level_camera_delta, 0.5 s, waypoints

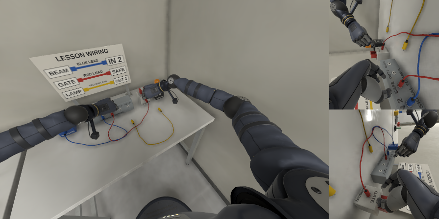R -112 445 569, -40 67 63, -84 0 -54, 17, tips 15 25 125, 15 69 125, 6 43 74, -10 40 65, -21 40 59. L -312 444 443, -40 67 62, -84 0 -54, 17, tips 15 -24 124, 15 -69 125, 6 -43 74, -10 -41 65, -21 -40 59. Base. Camera 552, 0 71 71, 100 0 0

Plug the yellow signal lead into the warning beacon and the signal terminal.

R575527471500499501501t500500500i500500500m500500500r500500500l500499501 L608527486500500500499t500500500i501500500m500501499r500500500l501501501 B500500500
